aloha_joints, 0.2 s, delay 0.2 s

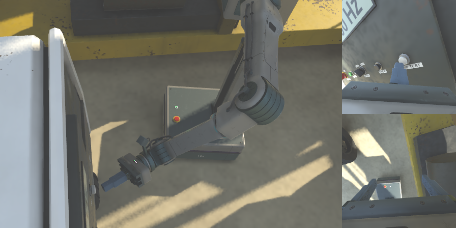R joints 48 0 68 0 -116 0, 724 -239 1084, 0 0 -100, 0 -100 0, 110. L joints -54 101 89 -39 -65 127, 528 792 1169, 80 59 7, 54 -67 -51, 0. Torso joints 917. Camera 457 1095 2127, -11 -50 -86, -99 1 12
[-0.941, 1.755, 1.561, -0.681, -1.138, 2.212, 0.00, 0.836, 0.002, 1.181, 0.001, -2.016, 0.000, 1.00, 0.917]

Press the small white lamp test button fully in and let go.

[-0.969, 1.797, 1.529, -0.646, -1.111, 2.253, 0.00, 0.836, 0.002, 1.182, 0.001, -2.016, 0.000, 1.00, 0.917]
